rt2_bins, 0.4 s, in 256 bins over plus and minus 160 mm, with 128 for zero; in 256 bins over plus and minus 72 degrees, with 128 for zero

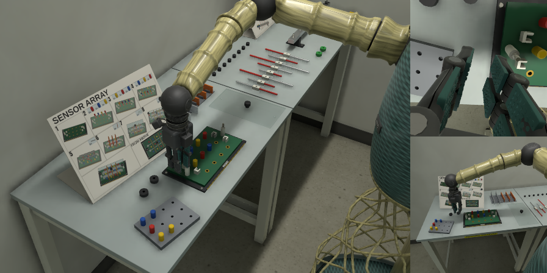R 767 67 121, -1 0 -100, -59 -81 0, 24. Camera 548 1049 1058, 11 -76 -64, -99 -15 1

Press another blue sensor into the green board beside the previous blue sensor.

0 155 196 127 128 128 129 200
